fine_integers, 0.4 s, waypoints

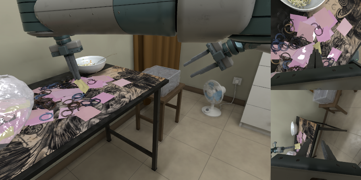R 536 126 857, 47 64 -61, -36 -49 -79, 50. L 601 658 829, -2 -16 -99, -11 -98 16, 2. Camera -175 457 1136, 89 -9 -46, -11 -99 -2
53598,12556,85652,-21411,7035,-3428,5000,60110,65796,82875,29757,-1646,-160,153

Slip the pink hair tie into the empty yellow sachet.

53588,12548,85629,-21407,7033,-3424,5000,60225,67947,80469,29002,-1074,-132,22
